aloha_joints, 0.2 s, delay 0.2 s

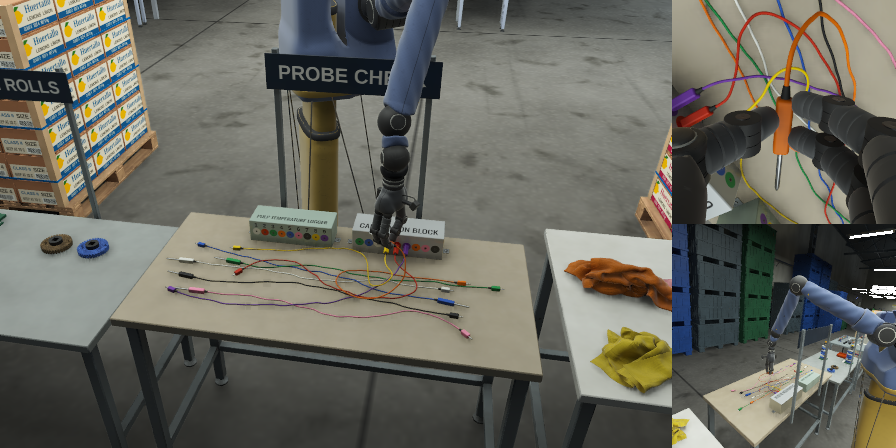R joints 6 118 -118 97 20 20 -129, -139 -947 174, -1 0 -100, -84 -55 1, 7, tips 0 -15 176, 15 15 178, -15 14 178. Torso joints 909. Base. Camera -643 -2274 1123, 21 82 -54, 97 -25 0
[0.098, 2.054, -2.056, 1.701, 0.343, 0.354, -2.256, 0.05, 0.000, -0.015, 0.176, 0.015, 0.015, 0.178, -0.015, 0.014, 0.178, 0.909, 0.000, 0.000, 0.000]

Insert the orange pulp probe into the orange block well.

[0.100, 2.054, -2.060, 1.702, 0.346, 0.353, -2.257, 0.00, 0.000, 0.016, 0.159, 0.015, -0.011, 0.166, -0.015, -0.012, 0.165, 0.909, 0.057, -0.022, -0.002]
